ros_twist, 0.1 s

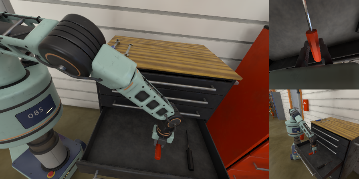R 689 155 83, 1 0 -100, 99 14 1, 24. Camera 653 -190 658, -26 75 -60, 92 38 8

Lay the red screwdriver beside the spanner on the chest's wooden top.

twist: {linear: {x: -0.040, y: -0.008, z: 0.225}, angular: {x: 0.00, y: 0.00, z: 0.00}}
gripper: {position: 0.000}
